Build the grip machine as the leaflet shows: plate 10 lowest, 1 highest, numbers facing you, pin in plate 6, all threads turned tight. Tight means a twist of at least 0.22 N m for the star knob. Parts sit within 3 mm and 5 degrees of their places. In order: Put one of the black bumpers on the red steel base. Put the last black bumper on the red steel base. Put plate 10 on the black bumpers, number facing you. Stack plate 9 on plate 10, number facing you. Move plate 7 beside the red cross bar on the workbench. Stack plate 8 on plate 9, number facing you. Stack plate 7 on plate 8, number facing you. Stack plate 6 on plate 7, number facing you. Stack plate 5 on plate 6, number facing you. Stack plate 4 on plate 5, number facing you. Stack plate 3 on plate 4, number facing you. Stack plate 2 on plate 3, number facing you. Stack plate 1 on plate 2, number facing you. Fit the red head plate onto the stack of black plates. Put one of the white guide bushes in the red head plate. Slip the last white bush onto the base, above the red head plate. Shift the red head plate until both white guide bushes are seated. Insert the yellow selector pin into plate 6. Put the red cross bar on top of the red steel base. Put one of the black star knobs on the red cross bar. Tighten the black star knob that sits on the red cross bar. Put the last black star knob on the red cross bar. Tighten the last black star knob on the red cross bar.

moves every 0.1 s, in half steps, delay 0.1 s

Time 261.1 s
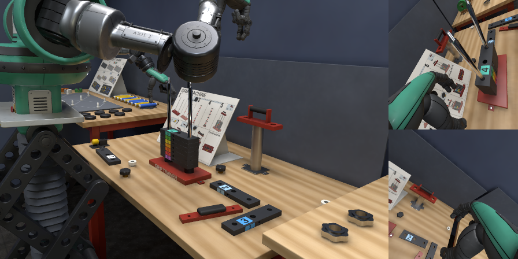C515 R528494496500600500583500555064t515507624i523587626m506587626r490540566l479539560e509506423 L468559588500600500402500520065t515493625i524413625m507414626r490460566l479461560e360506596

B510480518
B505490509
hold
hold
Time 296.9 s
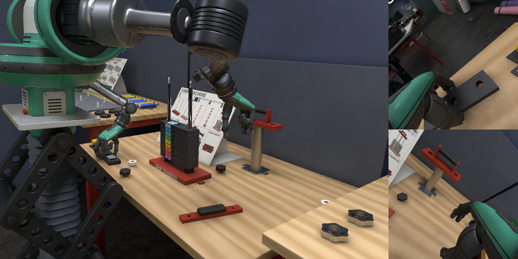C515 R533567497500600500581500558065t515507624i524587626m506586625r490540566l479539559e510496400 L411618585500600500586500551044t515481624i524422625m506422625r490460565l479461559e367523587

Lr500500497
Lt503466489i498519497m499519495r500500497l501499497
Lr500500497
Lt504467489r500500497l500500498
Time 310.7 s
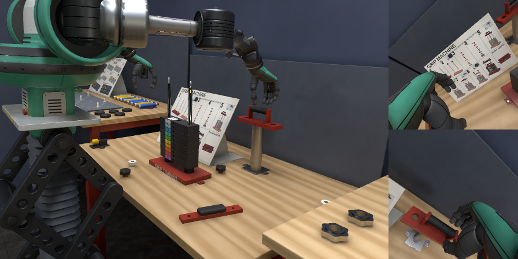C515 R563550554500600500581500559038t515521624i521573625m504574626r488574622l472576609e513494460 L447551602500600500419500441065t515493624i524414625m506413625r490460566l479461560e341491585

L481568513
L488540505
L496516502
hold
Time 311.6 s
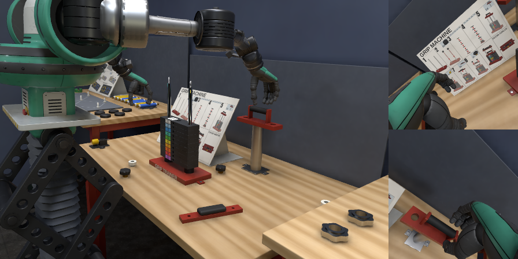C515 R563551555500600500581500558038t515521624i521573625m504573626r488574622l472576609e512495461 L443564605500600500419500441065t515493624i524414625m506413625r490460566l479461560e341492585

R498542528r500495500l500496500
R495544524t500504500i500495500m500494500r500495500l500495500
R497540514t500504500i500495500m500497500r500495500l500495500
R496532506t499504500i500495500m500500499r500495500l500495500
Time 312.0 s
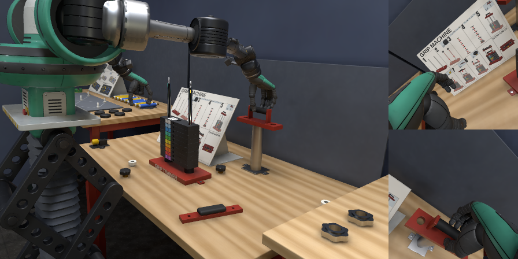C515 R562560560500600500581500559026t516526624i521567625m504566626r488567622l472570609e508500468 L443564605500600500419500441065t515493624i524414625m506413625r490460566l479461560e341492585

R498522502t499504500i500495500r500495500l500494500
Rt500504500i500495500r500495500l500494500
R500502500t500504500i500495500r500495500l500494500
R500500500t500505500i500495500r500495500l501499500
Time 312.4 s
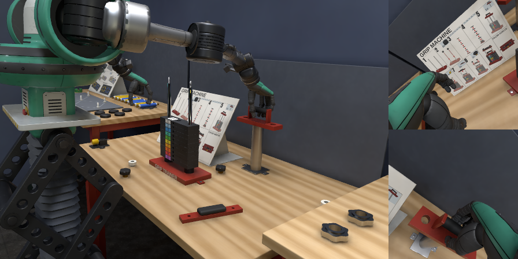C515 R562564560500600501581500559018t515531624i521561625m504567625r488561622l472564610e507502469 L443564605500600500419500441065t515493624i524414625m506413625r490460566l479461560e341492585

Rt500505500i500495500r500495500
Rt500505500i500495500r500495500
Rt500505500i500494500r500495500
Rt500505500i500499500r500496500
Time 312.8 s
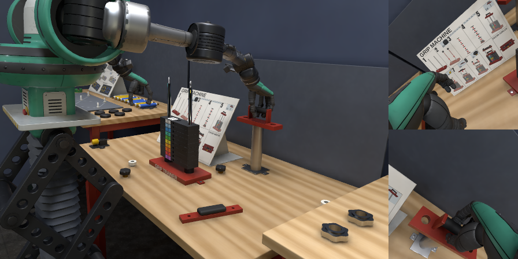C515 R562564561500600501581500559010t515537625i521556626m504567625r487554622l473564610e507502469 L443564605500600500419500441065t515493624i524414625m506413625r490460566l479461560e341492585

Rt500502500i500497499r500499500l500499499
Rt501513495i499489496m500497499r500503500l500498499
Rt503525488i499483493m500494498
Rt505532482i498478490m500492497
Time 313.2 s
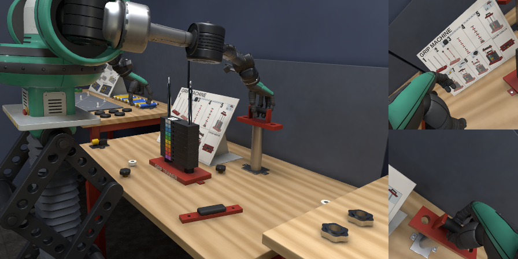C515 R562564560500600501581500559002t515542623i521554626m504564624r487555622l473563609e507502469 L443564605500600500419500441065t515493624i524414625m506413625r490460566l479461560e341492585

Rt504528485l500498500
Rl500497500
Rt503525487m500499500
Rl501496499
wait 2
R498488502
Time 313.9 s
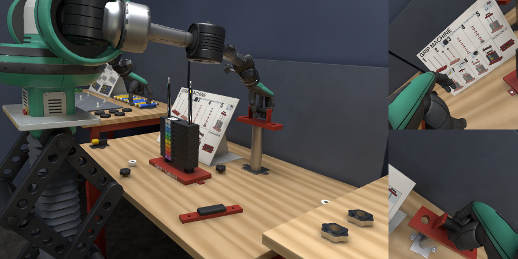C515 R562564560500600501581499558000t516544622i523553625m504559622r487555622l473563609e507502469 L443564605500600500419500441065t515493624i524414625m506413625r490460566l479461560e341492585

R498478502
R500464502
R500446500e505470490
R498432498e507464490
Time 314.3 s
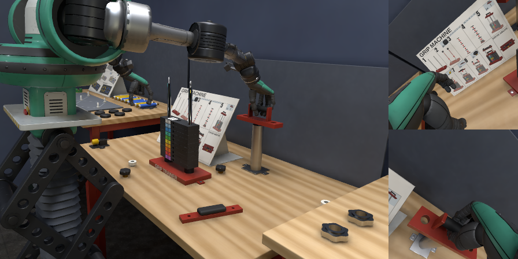C515 R562560561500600501581500559000t516543622i523553625m504559622r487555622l473563609e508500468 L444564606500600500419500441065t515493624i524414625m506413625r490460566l479461560e341492585

R496414498e507462490
R498412498e505464490
R500412500e504462498
R498418500500500500500e502466498
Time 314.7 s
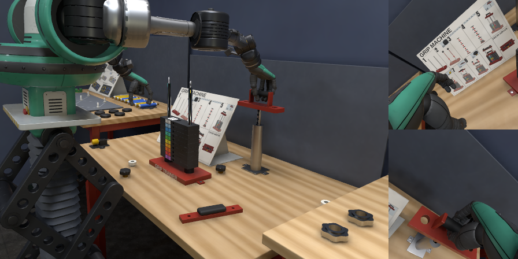C515 R562545560500600501581500558000t516543622i523553625m504559622r487555622l473563609e510493466 L443564605500600500419500441065t515493624i524414625m506413625r490460566l479461560e341491585

R498414500e500464496
R498414498e498464500
R496416498e496464504
R494418498t503525487l502496499e494466504
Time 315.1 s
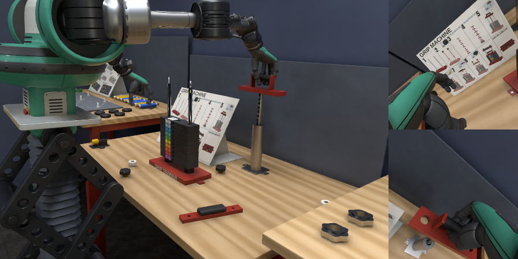C515 R562530561500600501581499559000t516543622i523553625m504559622r487555622l473563609e510486466 L444564605500600500419500441065t515493624i524414625m506413625r490460566l479461560e341491585

R490420499e494464502
R476424499e498466496 Le502500500
R458432498e501468488
R438440495t503525488l501497499e505470478
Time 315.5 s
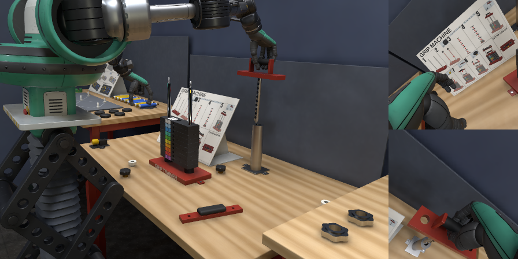C515 R558516561500600501581499559000t516543622i523553625m504559622r487555622l474564609e509480465 L444564606500600500419500441065t515493624i524414625m506413625r490460566l479461560e341492585

R419448492e507470474
R401458491e508474471 Le500500500
R391468488e505476474
R383476488e503482480
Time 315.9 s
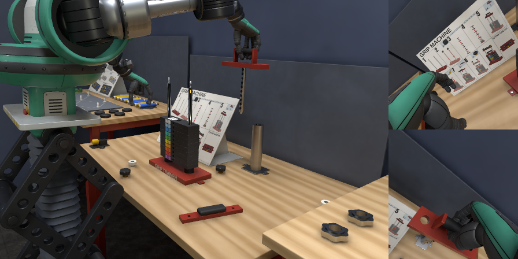C515 R539510559500600501581499559000t516543622i523553625m504559622r487555622l474564609e511475459 L443564605500600500419500441065t515493624i524414625m506413625r490460566l479461560e341492585

R381484488e499482488
R379486491500500500500e496480496
R381494490e492484508
R385498492e489488519
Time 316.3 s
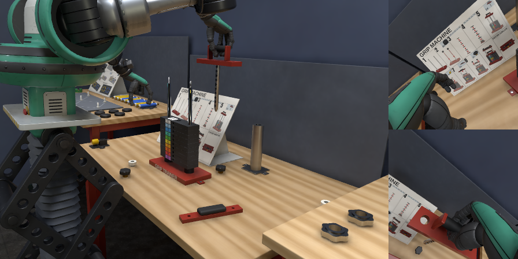C515 R514510557500600501581499559000t516543622i523553625m504559622r487555622l474564609e511472458 L443564605500600500419500441065t515493624i524414625m506413625r490460566l479461560e341492585

R392500496e487486521 L498498498
R406502497e485488525
R424502498e487492523
R446502497e491500519
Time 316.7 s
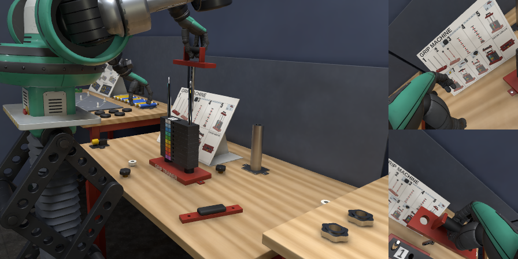C515 R495512557500600501581499559000t516543622i523553625m504559622r487555622l474564609e508470463 L443564605500600500419500441065t515493624i524414625m506413625r490460566l479461560e341492585

R464498496e493496512
R484494497e494496508
Rt504524488i496479490l502497499e498498502
R498490498
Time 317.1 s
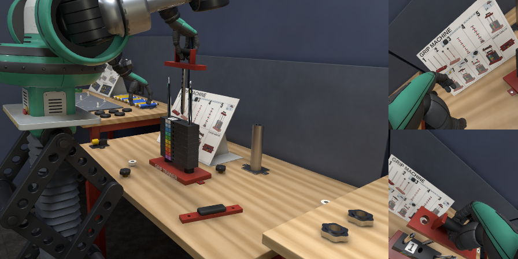C515 R490513557500600501581500558000t516543622i523553625m504559622r487555622l474564609e508470464 L443564605500600500419500441065t515493624i524414625m506413625r490460566l479461560e341492585

R498490498
hold
Ri498480490l501498499
hold
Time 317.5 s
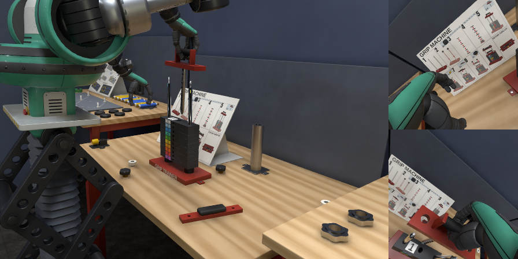C515 R490513557500600501581500559000t516543622i521553625m504559622r487555622l474564609e508470464 L443564605500600500419500441065t515493624i524414625m506413625r490460566l479461560e341492585

R498490496
hold
hold
hold
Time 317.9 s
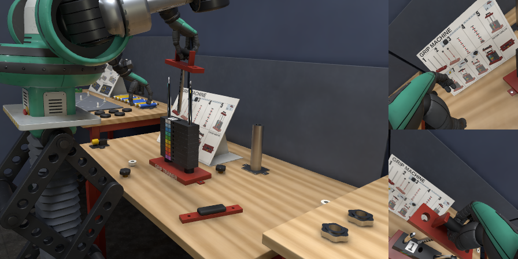C515 R490513556500600501581500559000t516543622i520553625m504559622r487555622l474564608e508470464 L443564605500600500419500441065t515493624i524414625m506413625r490460566l479461560e341492585

R494492496498498498500i499481491l500499500
R490498493496498496500
R483504487494496496500
R479506483494494494500
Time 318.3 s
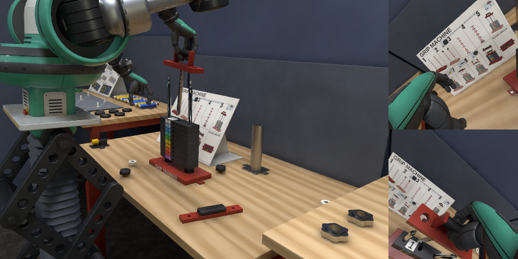C515 R488514555501600498580500560000t517543622i522553625m504559622r487556622l475565609e507470465 L443564605500600500419500441065t515493624i524414625m506413625r490460566l479461560e341492585

R481504485494494494500e496492502
R485500489i497481491r501495498l499497500e496492502
R492494492498498498500e498494500
R496492496498500500500e498494500
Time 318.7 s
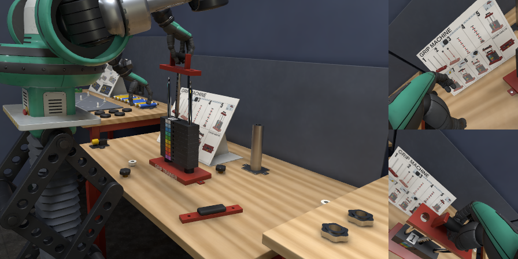C515 R486517553504600495578500562000t516543622i521553625m504559622r488554622l474564609e507470465 L443564605500600500419500441065t515493624i524414625m506413625r490460566l479461560e341492585

Rr500498499l500497499
hold
hold
R498488498500498496500
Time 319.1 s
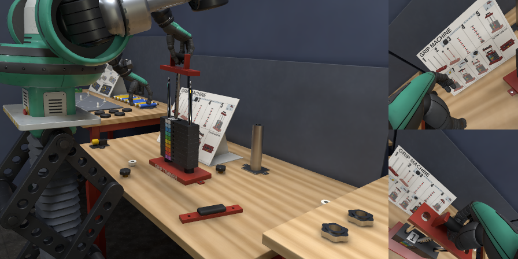C515 R486517553504600494579501562000t516543622i520553625m504559622r488554621l474563608e507469465 L443564605500600500419500441065t515493624i524414625m506413625r490460566l479461560e341492585

R498488498500498494500
R496488496498500492500
R496490496498500492500
R496494498498500492500
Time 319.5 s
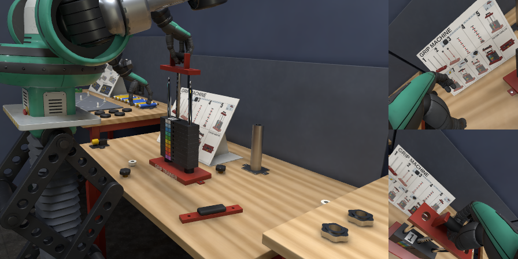C515 R486516553508599493578498562000t516543622i520553625m504559622r488554621l474563608e506468466 L443564605500600500419500441065t515493624i524414625m506413625r490460566l479461560e341492585

R496500498
R498504498
R498504498
R498502498t503524489r500498499l499498500
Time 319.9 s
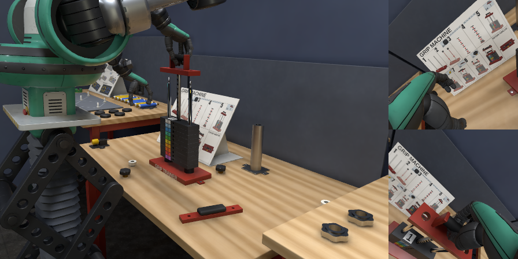C515 R486519553510599493578497562000t516543622i520553625m504559622r488554621l474563608e506469467 L443564605500600500419500441065t515493624i524414625m506413625r490460566l479461560e341492585

R498498498
R498496498
Ri499481492l500497499
hold
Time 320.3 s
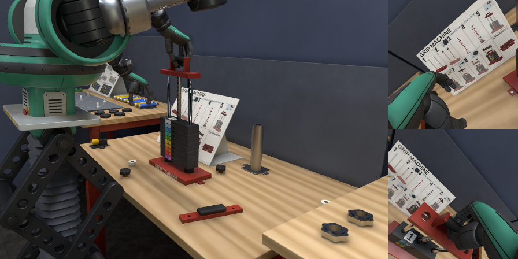C515 R486520553510599493578497562000t516543623i521553625m504559622r488554621l473562609e506470467 L443564605500600500419500441065t515493624i524414625m506413625r490460566l479461560e341492585

hold
R498492498500498498500
R498494500
R498502500498498498500
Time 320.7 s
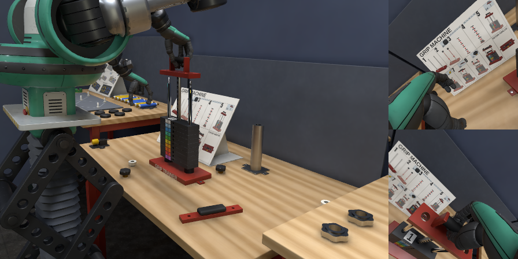C515 R486520553511599493578496563000t517543623i522554625m504559622r488554621l473562608e506470467 L443564605500600500419500441065t515493624i524414625m506413625r490460566l479461560e341492585

R496508500t501524488
R498514498
R498516498
R498516498
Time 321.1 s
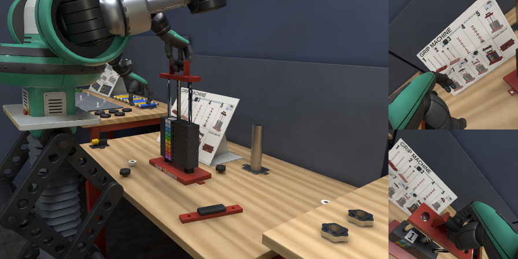C515 R486525553511599492577497563000t517543623i522554625m504559622r488554621l473562608e506472468 L443564605500600500419500441065t515493624i524414625m506413625r490460566l479461560e341492585

R498514498
R498510498
R498504498
hold
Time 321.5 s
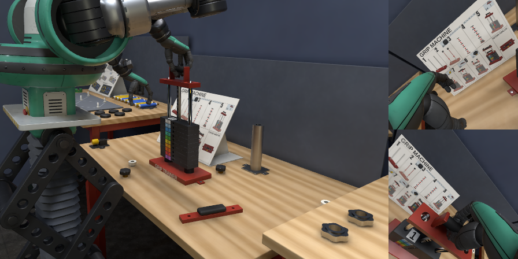C515 R486529553511599492577497563000t517543623i522554625m504559622r488554621l473562608e507474468 L443564605500600500419500441065t515493624i524414625m506413625r490460566l479461560e341492585

R498492498t500523489i497480490r501497498l500497500
hold
hold
R498492498t501524489i497482492r500496498l500496499
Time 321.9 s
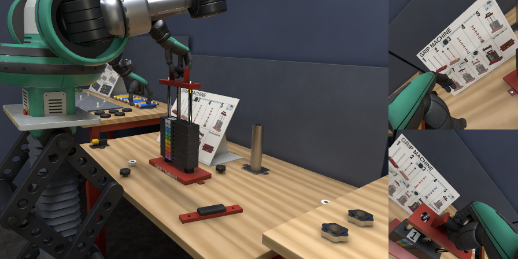C515 R486529553511599492577497564000t516542623i522552625m504559622r488554621l474563609e507474468 L443564605500600500419500441065t515493624i524414625m506413625r490460566l479461560e341492585

R498496498
R498500498502500500500e500500500
R500500498e500496498
R500500498502500500500e500496498
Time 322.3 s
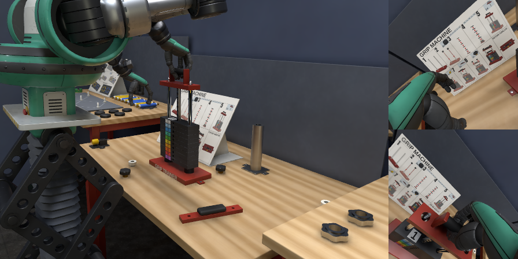C515 R486531553511599493577496563000t516542623i522553625m504559622r488553621l473562609e507474468 L443564605500600500419500441065t515493624i524414625m506413625r490460566l479461560e341492585

R500502498502502500500e502502498
R498502498e502506500
R498502498e500504502
R498502498
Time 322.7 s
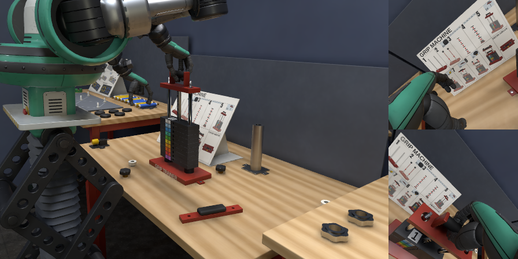C515 R486533553510599494578496563000t516542623i522553625m504559622r488553621l473562609e507476468 L443564605500600500419500441065t515493624i524414625m506413625r490460566l479461560e341491585

R498504498
R498502498
R498502498
R498500498
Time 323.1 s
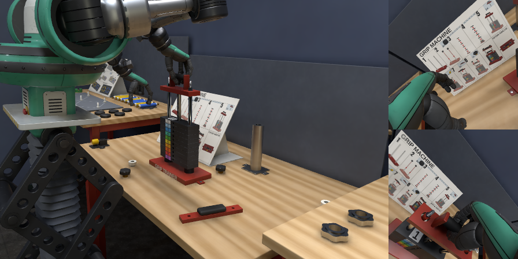C515 R486536553510599494578496563000t516542623i522553625m504559622r488553621l473562609e507477468 L443564605500600500419500441065t515493624i524414625m506413625r490460566l479461560e341491585

R496500498
R496502498t500523489i498480491e498498502
R498502498e500498500
R500502498
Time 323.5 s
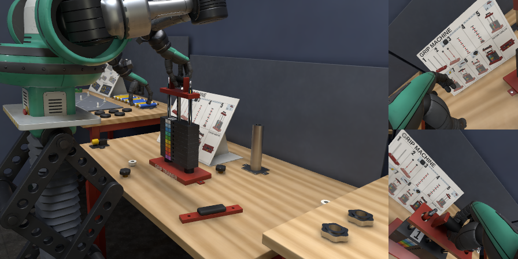C515 R486538553510599494578496563000t516542623i520553625m504559622r488553621l473562609e507478469 L443564605500600500419500441065t515493624i524414625m506413625r490460566l479461560e341492585

R500500500
R498504498
R498502498
R498502498
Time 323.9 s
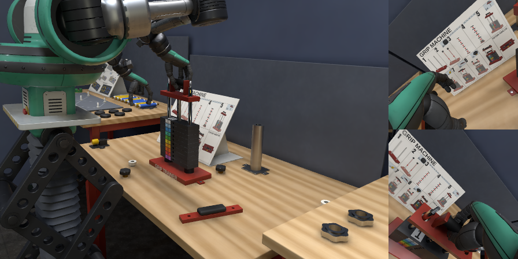C515 R486540553510599494578496563000t515542623i520553625m504559622r488553620l473562609e507479469 L443564605500600500419500441065t515493624i524414625m506413625r490460566l479461560e341491585

R498502498
R498502498
R498502498
R498502498
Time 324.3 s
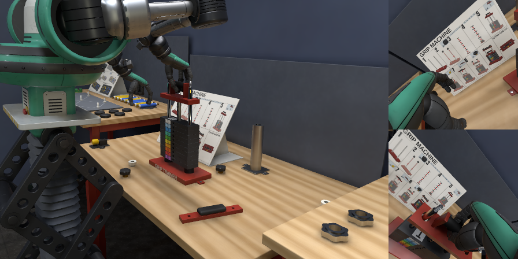C515 R486543552510599494578496563000t515542623i520553625m504559622r488553620l473562609e507480469 L443564605500600500419500441065t515493624i524414625m506413625r490460566l479461560e341491585

R498502500
R498502500e500498500
R498502498e498496502
R498500498e500500500
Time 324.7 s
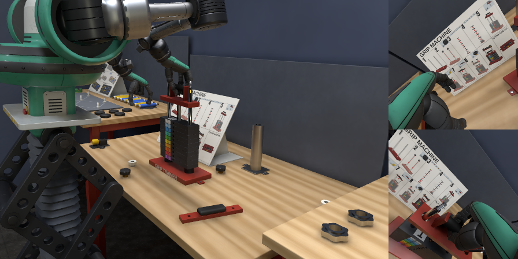C515 R486545553510599494578496563000t515542623i520553625m504559622r488553620l473562609e507481469 L443564605500600500419500441065t515493624i524414625m506413625r490460566l479461560e341491585

R498500498e500500500
R498502498e500500500
R498502498t500523490e500504502
R498502498e498504504
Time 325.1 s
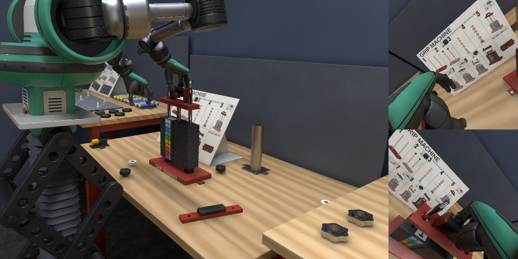C515 R486548553510599494578496563000t515542623i520553625m504559622r488553620l473562609e507482470 L443564605500600500419500441065t515493624i524414625m506413625r490460566l479461560e341491585

R498502500e500500500
R498498500e498498502
R498504498e498504504
R496506496e500508502
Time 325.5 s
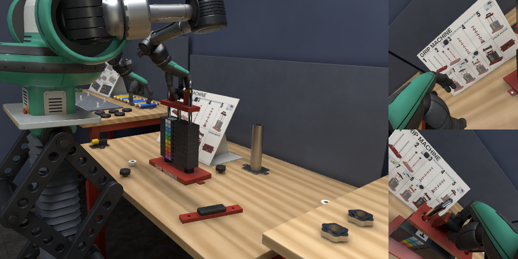C515 R486550552510599493578496563000t515542623i520553625m504559622r488553621l473562609e507483470 L443565605500600500419500441065t515493624i524414625m506413625r490460566l479461560e341492585

R498500500e500500500
R498500500e498498502
R498504498e500500500
R498502498e500500500
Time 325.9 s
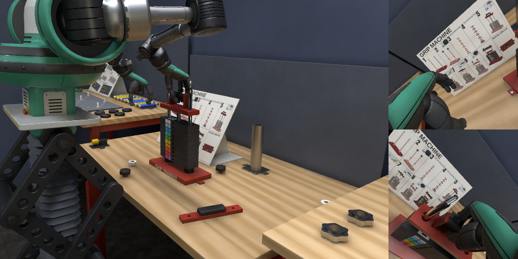C515 R486553553510599494578496563000t515542623i520553625m504559622r488553620l473562609e507484470 L443564605500600500419500441065t515493624i524414625m506413625r490460566l479461560e341492585

R500500498e500500500
R498502498e498504504
R498502498e498504504
R498502498e500502500
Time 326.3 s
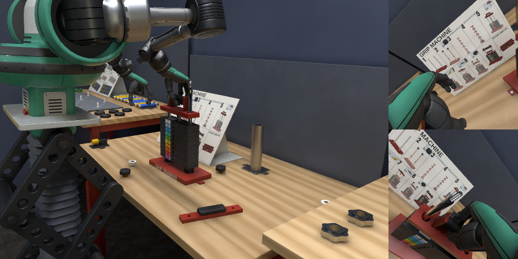C515 R486555553510599493578496563000t515542623i520553625m504559622r488553621l473562609e507486471 L443564605500600500419500441065t515493624i524414625m506413625r490460566l479461560e341492585

R498500500e498500502
R498502498e498498502
R498504498e498504504
R498502498e500500500
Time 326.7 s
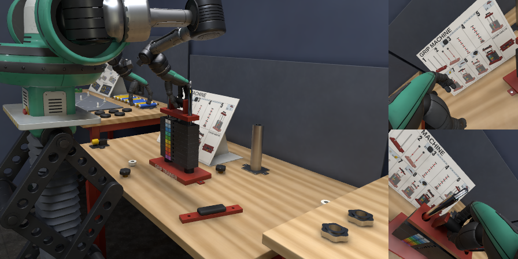C515 R486557553510599494578496563000t515542623i520553625m504559622r488553620l473562609e507487471 L443564605500600500419500441065t515493624i524414625m506413625r490460566l479461560e341492585

R498502498r500498499l500497499e500502500
R498500500e498500502
R498502498e500502500
Re500500500
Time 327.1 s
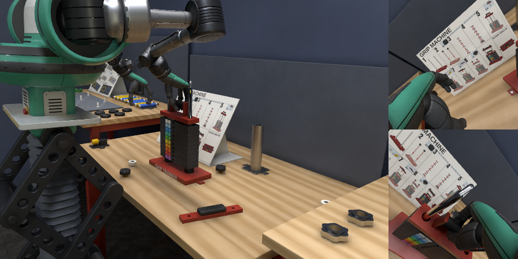C515 R486560553510599494578496563000t515542623i520553625m504559622r487553621l472561608e507488472 L443564605500600500419500441065t515493624i524414625m506413625r490460566l479461560e341491585

R500492498
hold
hold
hold
R498492500500498498500
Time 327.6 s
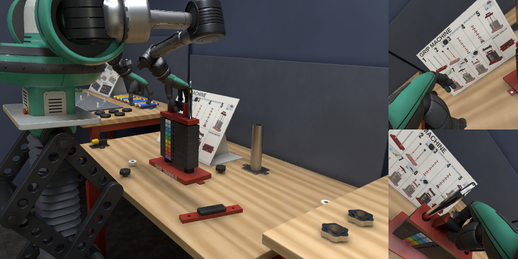C515 R486560553510599494578496563000t515542623i520553625m504559622r487553621l472561608e507488471 L443564605500600500419500441065t515493624i524414625m506413625r490460566l479461560e341491585

R498494500
R496496500
R498496500500498500500
R498496500
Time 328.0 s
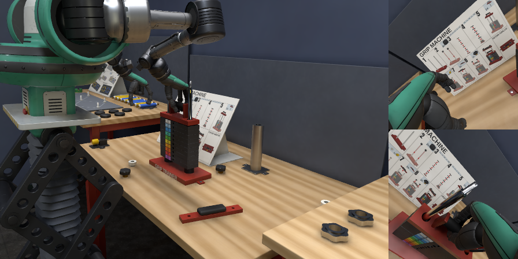C515 R486561553510599494577496564000t515542623i520553625m504559622r487553621l472561608e507489472 L443564605500600500419500441065t515493624i524414625m506413625r490460566l479461560e341491585

R498498498
hold
R498496498
R498496498
hold
